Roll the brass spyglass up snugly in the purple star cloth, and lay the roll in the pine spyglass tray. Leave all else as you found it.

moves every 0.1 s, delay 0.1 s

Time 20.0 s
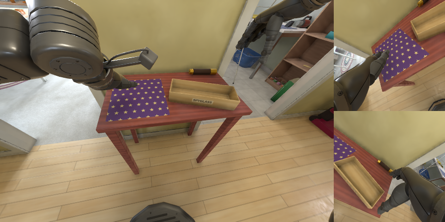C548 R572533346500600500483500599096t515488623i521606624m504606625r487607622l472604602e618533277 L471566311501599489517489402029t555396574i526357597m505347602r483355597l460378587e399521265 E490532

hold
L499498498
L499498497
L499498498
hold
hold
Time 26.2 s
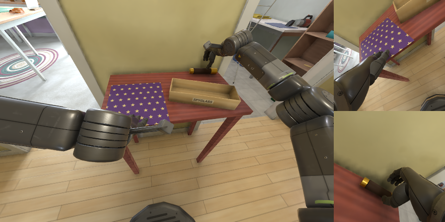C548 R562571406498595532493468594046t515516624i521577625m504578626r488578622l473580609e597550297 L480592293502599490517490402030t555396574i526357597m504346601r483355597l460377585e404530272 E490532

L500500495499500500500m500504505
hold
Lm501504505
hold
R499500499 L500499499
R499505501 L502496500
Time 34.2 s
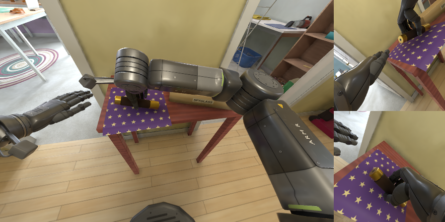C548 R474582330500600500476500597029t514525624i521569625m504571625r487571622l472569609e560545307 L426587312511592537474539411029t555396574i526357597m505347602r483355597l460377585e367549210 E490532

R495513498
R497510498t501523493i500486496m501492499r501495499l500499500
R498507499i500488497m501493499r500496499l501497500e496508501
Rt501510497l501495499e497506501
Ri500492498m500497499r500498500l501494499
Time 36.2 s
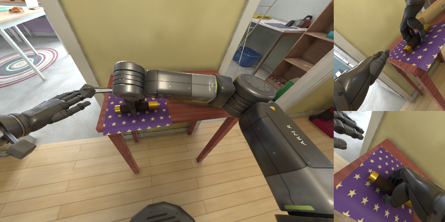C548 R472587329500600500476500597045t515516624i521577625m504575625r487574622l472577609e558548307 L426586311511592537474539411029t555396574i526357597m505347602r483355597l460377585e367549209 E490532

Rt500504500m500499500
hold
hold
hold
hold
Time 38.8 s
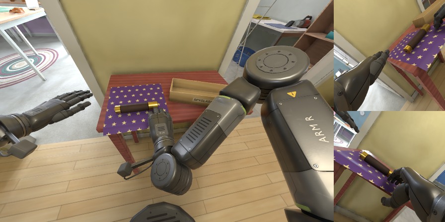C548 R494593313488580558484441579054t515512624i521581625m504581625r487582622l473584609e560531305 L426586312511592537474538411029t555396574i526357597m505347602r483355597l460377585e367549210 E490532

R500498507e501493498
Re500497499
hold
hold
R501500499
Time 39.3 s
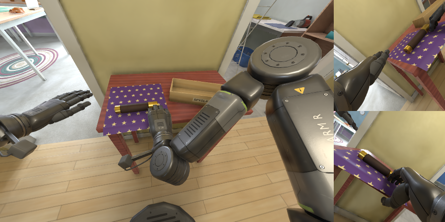C548 R493593317488581558484441579054t515512624i521581625m504581625r487582622l473584609e560527304 L426586312511592537474539412029t555396574i526357597m505347602r483355597l460377585e367549210 E490532

hold
hold
R500500499
hold
hold
hold
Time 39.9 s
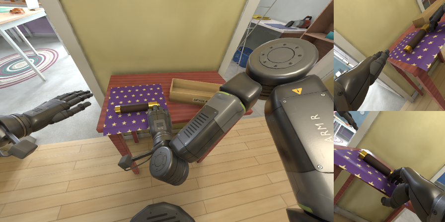C548 R493593317488581558483441579054t515512624i521581625m504581625r487582622l473584609e560528304 L426587312511592537474539411029t555396574i526357597m505347602r483355597l460377585e367549210 E490532

R502495499t500506500i500494500m500495500r500494500l500494500
R502491498t500512500i500489500m500489500r500489500l500488500
R502488497t500512500i500488500m500488500r500488500l500488500e502490497
R502488496t500510500i500489500m500488500r500489500l500489500e499484495
R502487496t500504500i500495500m500495500r500495500l500495500e499482494
R502488496t499502500i500496500m500496500r500496500l500497500e498484494
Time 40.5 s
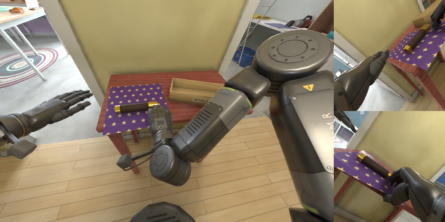C548 R493589316488581558483441579028t516525624i521568625m504568625r487568622l473570609e560524302 L426586312511592537474538411029t555396574i526357597m505347602r483355597l460377585e367549209 E490532

R501492496t499503500e498491496
R501496497i500498500r500494500l500494500e498496498
R501498497t501509498i500494499m500497499r500494500l500493500
R502500496t500501500i500499500m500499500r500499500l500499500
R502500496i500502500m500501500r500504500l500504500
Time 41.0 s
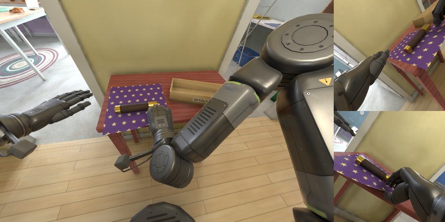C548 R494586314488581558483441579018t515530624i521563625m504564625r487561622l473563609e560519301 L426586312511592537474539411029t555396574i526357597m505347602r483355597l460377585e367549210 E490532

R502500496
hold
hold
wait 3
Rt501511499i500493499
hold
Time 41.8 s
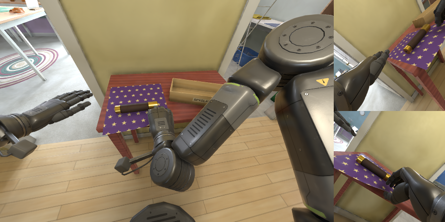C548 R494587313488581558483441579020t515529624i521564625m504565625r487565622l473567609e559519301 L426586312511592537474539411029t555396574i526357597m505347602r483355597l460377585e367549210 E490532

Rt501512499i500493499
Ri500493498
Ri500492498
Ri499492498
hold
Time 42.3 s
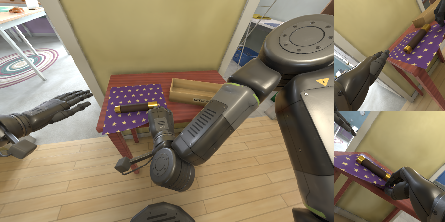C548 R494587313488581558483441579003t516542624i522555624m504565625r487565622l473567609e559519301 L426586312511592537474539411029t555396574i526357597m505347602r483355597l460377585e367549210 E490532

Ri499493497
Rt501503499
hold
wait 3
R500495503495501499500
R499491507490501498500
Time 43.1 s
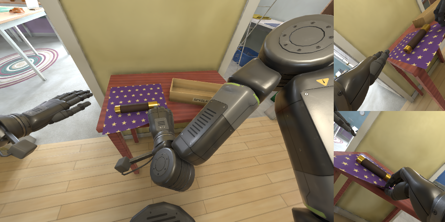C548 R494587313488581558483441579004t515539624i521552623m504565625r487565622l473567609e559519301 L426586312511592537474539411029t555396574i526357597m505347602r483355597l460377585e367549210 E490532

R499486511486500498500
R499484513483500497500
R498483515481500497500
R497485515480500496500
R497487516481500496500
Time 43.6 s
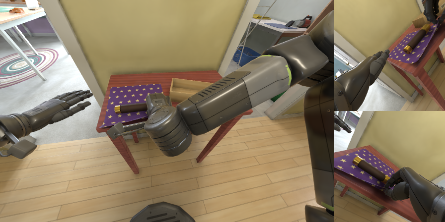C548 R493581319494594533482467592004t515539624i521552623m504565625r487565622l473567609e571514297 L426586312511592537474539411029t555396574i526357597m505347602r483355597l460377585e367549210 E490532

R497488517481500497500
R497489517481500497500
R498491517481500497500
R497494517481500496500
R497496518481500496500
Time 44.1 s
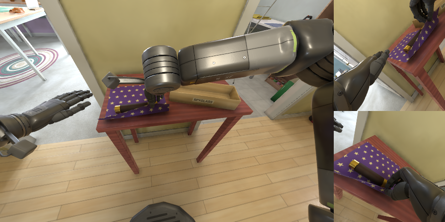C548 R491576326500600500481500598004t515539624i521552623m504565625r487565622l473567609e575513296 L426586312511592537474538411029t555396574i526357597m505347602r483355597l460377585e367549210 E490532

R497499518481499496500
R498501519481499496500
R498505519481500496500
R497506519482500497500
R497507516485500497500
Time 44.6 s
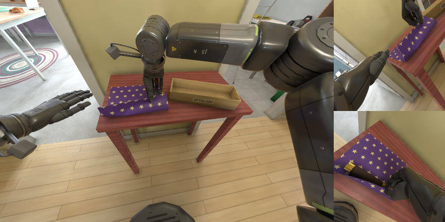C548 R490577335507594466482535592004t515539624i521552623m504565625r487565622l473567609e567519300 L426586312511592537474538411029t555396574i526357597m505347602r483355597l460377585e367549209 E490532

R498506513488500498500
R500503506493500499500
R501500502
hold
hold
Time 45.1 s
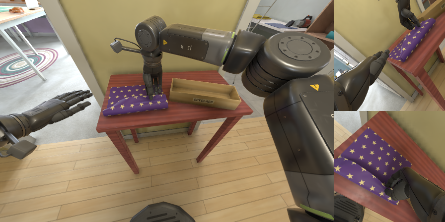C548 R489579339509587452483549586004t515539624i521552623m504565625r487565622l473567609e559525303 L426586312511592537474539411029t555396574i526357597m505347602r483355597l460377585e367549209 E490532

hold
hold
hold
hold
hold
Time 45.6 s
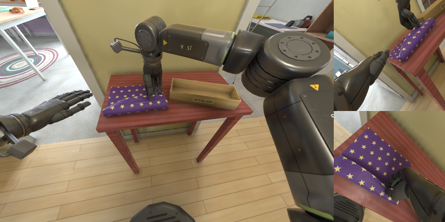C548 R489579339509587452483548586004t515539624i521552623m504565625r487565622l473567609e559525303 L426586312511592537474539411029t555396574i526357597m505347602r483355597l460377585e367549209 E490532

hold
L507500500500499501500
L515501500500497501500
L528503501501493500500
L539505503502489500500e506495545
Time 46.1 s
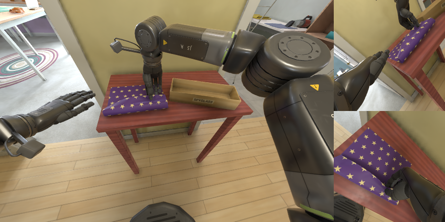C548 R489579339509588453483548586004t515539624i521552623m504565625r487565622l473567609e559525303 L430587312510592537476538411029t555396574i526357597m505347602r483355597l460377585e367549212 E490532

Re498497499 L549506504503486500500e513497564
L555506505503485500500e525500580
R501498499 L556506505503484500500e535505586
L553507505503485500500e546507584
L545508508503486500500e548509571
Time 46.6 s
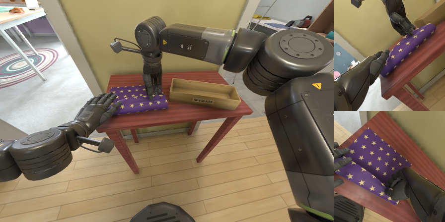C548 R489579339509588452483548586004t515539624i521552623m504565625r487565622l473567609e559524302 L454591314500591542499542409029t555396574i526357597m505347602r483355597l460377585e376548244 E490532

L535509512503487501500e547511556
L526508514503489501500e541511540
L521510514502491501500e535511530
L512509511502494501500
L505508506
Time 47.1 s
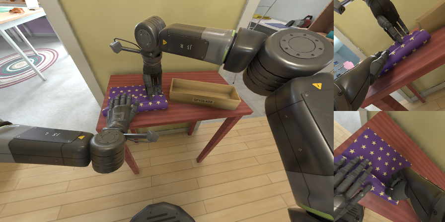C548 R488579339509588453483548586004t515539624i521552623m504565625r487565622l473567609e559524302 L469596321491589546516546413029t555396574i526357597m505347602r483355597l460377585e397553270 E490532

L501505502
hold
hold
L500500499499500500500
hold
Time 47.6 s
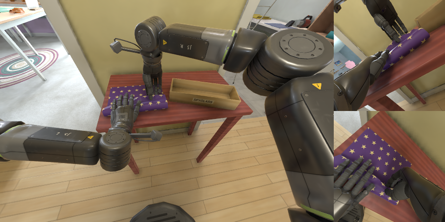C548 R489579339509588453483548586004t515539624i521552623m504565625r487565622l473567609e559524302 L469597322491588547517547414029t555396573i526357597m505347602r483355597l460377585e400555273 E490532

Lt500501502
hold
Lt501501502
Rt500489500i500514503
R500498501t500481499i500523502m500505500r500505500l500505500
R500496504t500476499i500524501m500511500r500510500l500511500
R499494509t500481500i500518500m500515500r500511500l500512500
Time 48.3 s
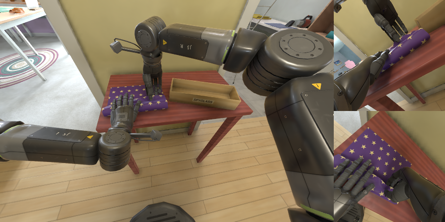C548 R488579339509588453483548586019t515530624i521564625m504566625r487566622l473568609e558524302 L469597322491588546517547414029t556396574i526357597m505347602r483355597l460377585e400555272 E490532

R498490513t500484500i500515500m500516500r500515500l500517500 Lt501501502
R497483515m500512500r500513500l500512500
R500474516501500500500t500495500i500505500 Lt502502502
R506467518504500500500 Lt500501502
R517468520508500501500 Lt501502502
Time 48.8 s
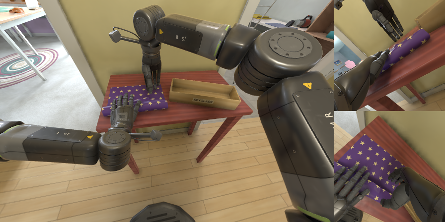C548 R488572346509588453483548586064t515507624i521587625m504586625r487586622l473589609e553523302 L469597322491588546517547414029t556396574i526357597m505347602r483355597l460377585e400555272 E490532

R531478521514501503500 Lt502502502
R542486522519501504500 Lt500501501
R546491521520501504500
R544492521520501504500
R543493520519501503500
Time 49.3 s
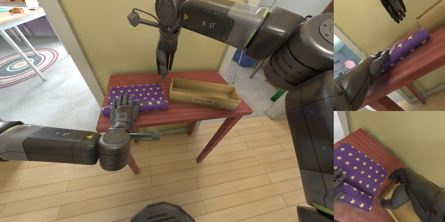C548 R502563358505597475482525595065t515507624i521587625m504587625r487587622l473589609e568518299 L469597322491588546517547414029t555396574i526357597m505347602r483355597l460377585e400555272 E490532

R536493517516501503500 Lt501501502
R526495512512500502500
R514497506507500501500e513499495
R506498502
Lt502502501
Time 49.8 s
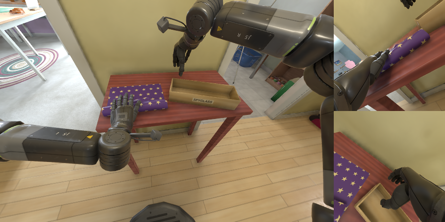C548 R518561366500600500482500598065t515507624i521587625m504587625r487587622l473589609e586518295 L469597322491588546517547414029t555396574i526357597m505347602r483355597l460377585e399555272 E490532

hold
hold
hold
hold
R499499498
hold
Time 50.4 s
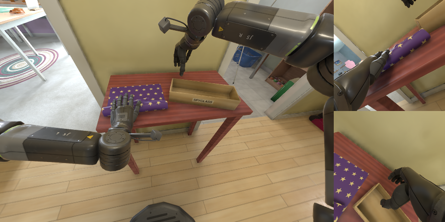C548 R518560367500600500483500598065t515507624i521587625m504587625r487587622l473589609e586518294 L469597322491588546517547414029t556396574i526357597m505347602r483355597l460377585e400555272 E490532

hold
Lt501501502
hold
hold
hold
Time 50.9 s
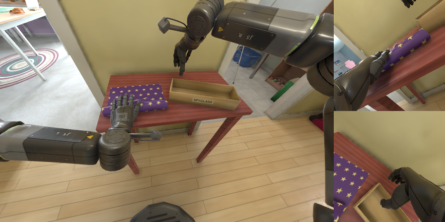C548 R518560366500600500483500598065t515507624i521587625m504587625r487587622l473589609e586518294 L469597322491588546518547414029t556396574i526357597m505347602r483355597l460377585e400555272 E490532

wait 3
L499501502
L498501507
L496501518
L493501529t500501501
L491502538
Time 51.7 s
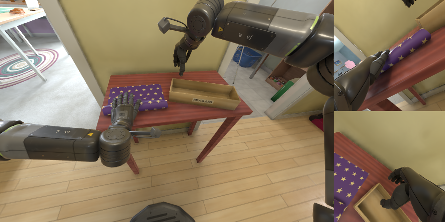C548 R518560366500600500483500598065t515507624i521587625m504587625r487587622l473589609e586518295 L469597326491588546517547414029t556396574i526357597m505347602r483355597l460377585e399555272 E490532

L490501543
L490501543t500501502
L490501544
L490501544
L490502545t500501500
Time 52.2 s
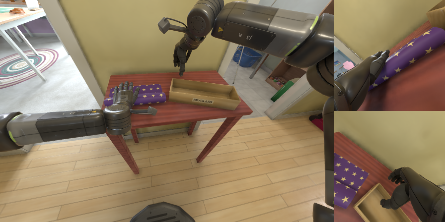C548 R518560366500600500483500598065t515507624i521587625m504587625r487587622l473589609e586518295 L465597346491588546517547413029t555397575i527357597m505347602r483355597l460377585e400556273 E490532

L490502544
L490501544
R500498499 L490501543t503501499
L491500541t498499500
L492499535t498498500
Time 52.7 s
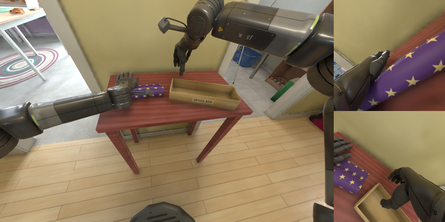C548 R518560366500600500483500598065t515507624i521587625m504587625r487587622l473589609e586518294 L460597366491589545517546413030t555397575i526357597m505347602r483355597l460377585e406557276 E490532

L494498524t499498500
L497498513
L499498505t501500499
hold
hold
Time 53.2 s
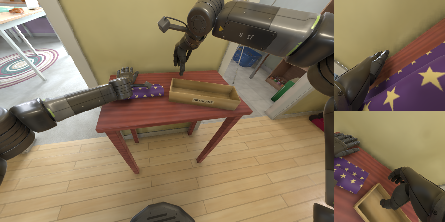C548 R518560366500600500483500598065t515507624i521587625m504587625r487587622l473589609e586518294 L458598380490589545517546413029t555396575i526357597m505347602r483355597l460377585e411558279 E490532

hold
hold
hold
hold
hold
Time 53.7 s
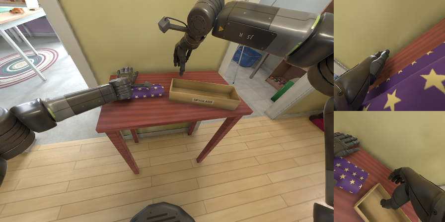C548 R518560366500600500483500598065t515507624i521587625m504587625r487587622l473589609e586518294 L457598380490588546517547413029t555396574i526357597m505347602r483355597l460377585e411558279 E490532

hold
hold
L500498499
L499492498
L499486495501499500500
L502483482501497500500
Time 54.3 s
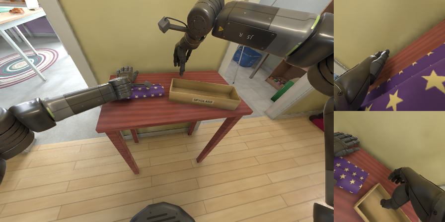C548 R518560366500600500483500598065t515507624i521587625m504587625r487587622l473589609e586518294 L457596380490588546517547413029t555396574i526357597m505347602r483355597l460377585e411558279 E490532

L507485466501494500500
L511490453500492500500e492496496
L513496446500490500500e496498498
L514499443499489500500
L514500443499489500500e504503502
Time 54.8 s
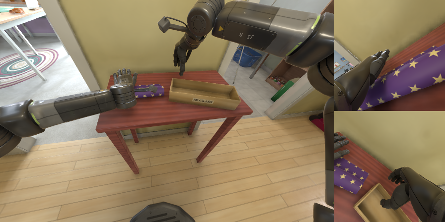C548 R518560366500600500483500598065t515507624i521587625m504587625r487587622l473589609e586518294 L461591360485588546528548417029t555396574i526357597m505347602r483355597l460377585e407556277 E490532

L512501451499491500500e507503503
L510503460499492500500e508504504
L506508475e507507503
L504513487e504508502
L501514496
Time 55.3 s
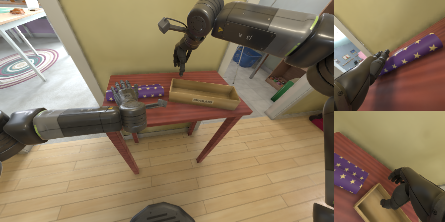C548 R518560366500600500483500598065t515507624i521587625m504587625r487587622l473589609e586518294 L466593341480588543538548421029t555396574i526357597m505347602r483355597l460377585e409558278 E490532

L500513498
hold
hold
L500499499
hold
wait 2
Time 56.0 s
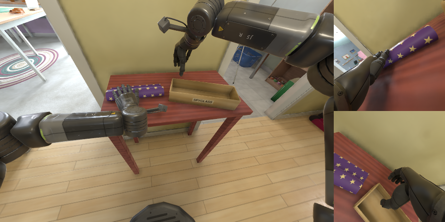C548 R518560366500600500483500598065t515507624i521587625m504587625r487587622l473589609e586518294 L466598340480588542538547421029t555396574i526357597m505347602r483355597l460377585e409561278 E490532

hold
L499498499
L498498499
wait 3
L500500499
L500501499
L499501502
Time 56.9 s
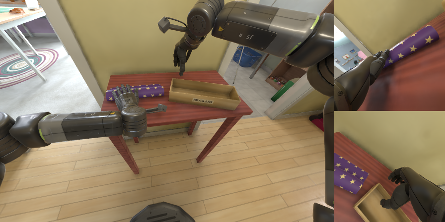C548 R518560366500600500483500598065t515507624i521587625m504587625r487587622l473589609e586518294 L466598340480588542538547421029t555396574i526357597m505347602r483355597l460377585e409560278 E490532

L498501508
L496501519r500500501
L493502531t500500501
L491502540t500501502
L490502543
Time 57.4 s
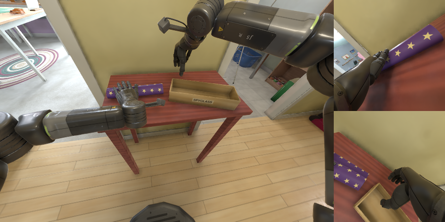C548 R518560366500600500483500598065t515507624i521587625m504587625r487587622l473589609e586518295 L464598350480588543539548421028t555395572i526357597m505347602r483355597l460377585e410561278 E490532

L489502545
L489503545t501503504
L489504545
L490503543
L491503536t502502502
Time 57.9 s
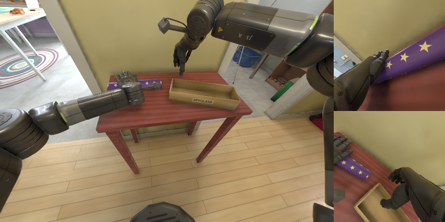C548 R518560367500600500483500598065t515507624i521587625m504587625r487587622l473589609e586518295 L459597373480588543539547421029t554396575i526357597m505347602r483355598l460377585e416561281 E490532

L493503526
L496503514
L498503505t501500500
L499503501t501499499
hold
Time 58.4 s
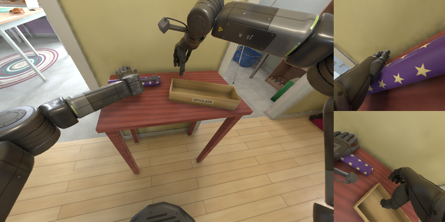C548 R518560366500600500483500598065t515507624i521587625m504587625r487587622l473589609e586518294 L457597383481589542539546420030t557398576i526357597m505347602r483355598l460377585e422561283 E490532

hold
L499503498501500501500t499499499
hold
hold
hold
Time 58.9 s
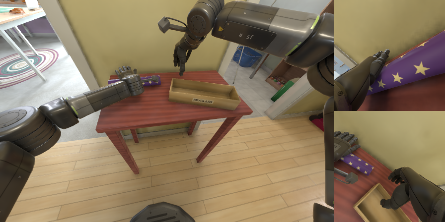C548 R518560366500600500483500598065t515507624i521587625m504587625r487587622l473589609e586518294 L457597383480588543539547421029t556396574i526357597m505347602r483355598l460377585e422561283 E490532

L500497498
L499490496
L496477492e491488498
R499498498 L491468485500502500500e482483495
R494498499 L481471474499504500500e466485486
R485499501 L471481464498506500500e453491477
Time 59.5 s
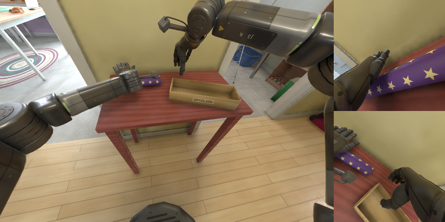C548 R518560366500600500483500598065t515507624i521587625m504587625r487587622l473589609e586517294 L455590380480588543538547420029t556396574i526357597m505347602r483355598l460377585e418557282 E490532

R471501503 L464489460497506499500e449495471
R459501505500499500500 L463490459497506499500e451496467
R450500507 L464489459497507499500e453495463
R446500507500499500500 L465489458497507499500e456495460
R445501507500499500500 L465490459497507499500e460495457
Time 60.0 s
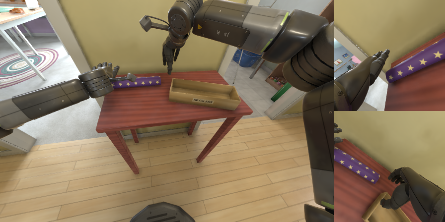C548 R503561369500600500482500598065t515507624i521587625m504587625r487587622l473589609e572517298 L439583361485590541529544415029t556396574i526357597m505347602r483355598l460377585e393553267 E490532

R446501507501498500500 L465489459497506499500e464494454
R447502507 L467489462497506500500
R451506507501499501500 L473491467498505500500
R460517508e449527499 L480494476498504500500
R472524508e461531501 L488496485
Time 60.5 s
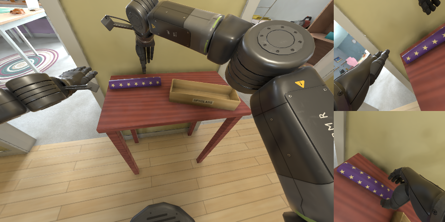C548 R476563373500600500479500598065t515507624i521587625m504587625r487587622l473589609e543522300 L423579342490592539520540411029t556396574i526357597m505347602r483355598l460377585e376551245 E490532

R485523506e475528502 L496497493499501500500
R492515503
R497506500
hold
R501500499
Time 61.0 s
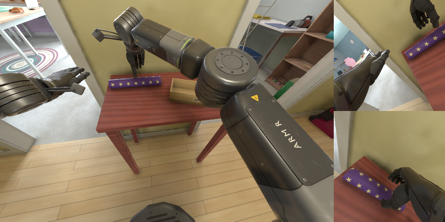C548 R467571376500600500479500598065t515507624i521587625m504587625r487587622l473589609e532532300 L420577338491592538518539410029t556396574i526357597m505347602r483355598l460377585e374551239 E490532

hold
hold
hold
R502498498
R503498498
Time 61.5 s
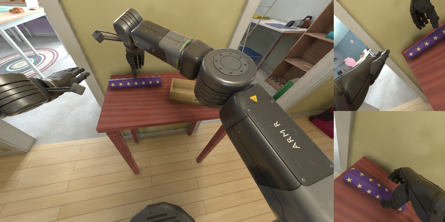C548 R466572376500600500479500598065t515507624i521587625m504587625r487587622l473589609e532532300 L420577338491592538519539410029t556396574i526357597m505347602r483355598l460377585e374551240 E490532

hold
hold
hold
R502504498
R502510498
R503520499
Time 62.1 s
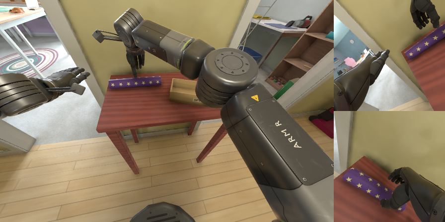C548 R467572376500600500479500598065t515507624i521587625m504587625r487587622l473589609e533532300 L420577338491592538519539410029t556396574i526357597m505347602r483355598l460377585e374551240 E490532

R502525499500499500500
R502524499e502519505
R501520498500500500500
R501515498
R501511498
